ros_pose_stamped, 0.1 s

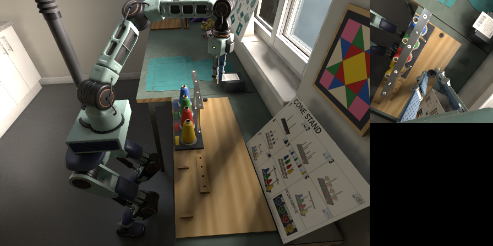R 532 108 255, 0 1 -100, 68 73 1, 25. Base. Camera 352 -696 727, 2 74 -67, 100 -6 -3
pose: {position: {x: 0.5321, y: 0.1081, z: 0.2546}, orientation: {x: -0.368, y: -0.930, z: -0.003, w: 0.001}}
gripper: {position: 0.0253}
base: {forward: 0.0000, left: 0.0000, turn_left: 0.000}

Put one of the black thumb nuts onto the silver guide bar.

pose: {position: {x: 0.5240, y: 0.1152, z: 0.2676}, orientation: {x: -0.311, y: -0.951, z: -0.003, w: 0.001}}
gripper: {position: 0.0178}
base: {forward: -0.0001, left: 0.0001, turn_left: 0.000}
